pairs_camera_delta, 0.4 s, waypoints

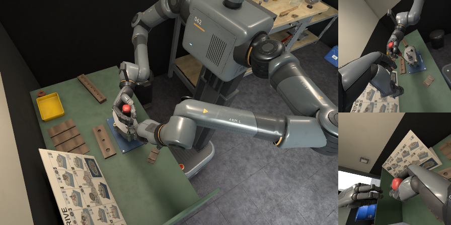R -143 18 771, 60 69 -41, -77 64 -3, 3, tips 17 37 123, 24 56 124, 6 57 125, -14 68 121. L -64 95 711, -11 56 82, 78 56 -28, 58, tips 16 -9 124, 27 -84 125, 6 -84 125, -13 -40 67. Base. Camera 1807, 10 -57 -82

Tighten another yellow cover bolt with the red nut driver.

R: position x=+1 y=-4 z=+3 rotation rx=+1.5 ry=-4.3 rz=-6.1 grip=-2 thumb thumb_x=+0 thumb_y=+2 thumb_z=+0 index index_x=+0 index_y=-1 index_z=+0 middle middle_x=+0 middle_y=-1 middle_z=+0 ring ring_x=+0 ring_y=-1 ring_z=+0 | L: position x=+0 y=+0 z=+0 grip=+1 thumb thumb_x=+0 thumb_y=+0 thumb_z=+0 index index_x=+1 index_y=+0 index_z=+0 middle middle_x=+0 middle_y=+0 middle_z=+0 ring ring_x=+0 ring_y=+0 ring_z=+0 | base forward=+0 left=+0 turn_left=+0.0
